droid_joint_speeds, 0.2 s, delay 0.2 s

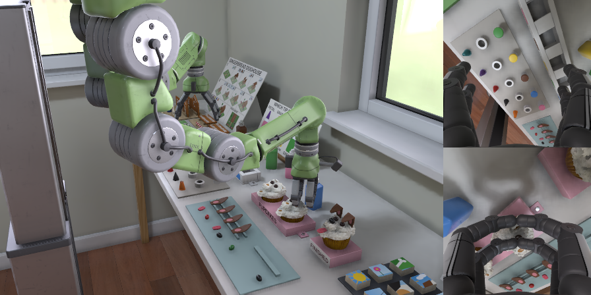R joints -21 3 48 48 137 123 -71, 525 -29 68, 1 -1 -100, -65 -76 0, 0, tips 18 -7 131, 18 7 131, -18 7 131, -18 -7 131. L joints 46 2 68 39 126 140 -130, 415 539 167, 0 0 -100, 86 -50 0, 126, tips 18 74 147, 18 -74 147, -18 -74 147, -18 74 147. Torso joints 787. Base. Camera -33 -890 639, 33 87 -37, 93 -36 -2

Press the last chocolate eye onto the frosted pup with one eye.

[-0.01, 0.03, -0.06, -0.02, 0.04, -0.07, 0.04, 1.00, 0.000, 0.009, 0.002, 0.000, -0.012, -0.002, 0.000, -0.008, -0.002, 0.000, 0.012, -0.002, -0.01, 0.02, -0.01, -0.01, 0.00, -0.01, 0.01, 0.00, 0.000, 0.000, 0.000, 0.000, 0.000, 0.000, 0.000, 0.000, 0.000, 0.000, 0.000, 0.000, 0.000, 0.000, 0.000, 0.00]
